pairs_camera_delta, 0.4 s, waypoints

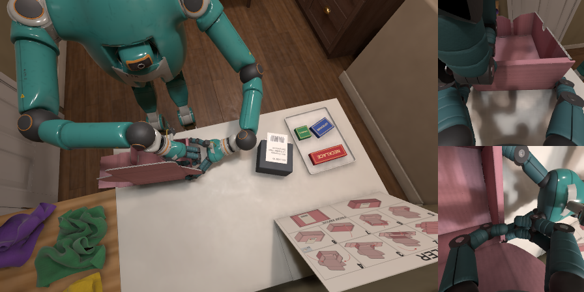R -96 59 701, 46 37 80, 87 -34 -35, 9, tips 0 -14 128, 12 13 131, -12 13 131. L -115 50 751, -89 30 34, -12 -88 47, 126, tips 0 82 142, 12 -77 144, -12 -72 146. Base. Camera 751, 0 -36 -93

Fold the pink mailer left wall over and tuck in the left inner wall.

R: position x=-2 y=+1 z=+8 rotation rx=+0.6 ry=-0.2 rz=+0.2 grip=+60 thumb thumb_x=+0 thumb_y=-45 thumb_z=+4 index index_x=+0 index_y=+19 index_z=+0 middle middle_x=+0 middle_y=+19 middle_z=+0 | L: position x=-1 y=+3 z=-1 rotation rx=-0.5 ry=+0.0 rz=-0.3 grip=-1 thumb thumb_x=+0 thumb_y=-36 thumb_z=+10 index index_x=+0 index_y=+23 index_z=+8 middle middle_x=+0 middle_y=+23 middle_z=+6 | base forward=+0 left=+0 turn_left=+0.0
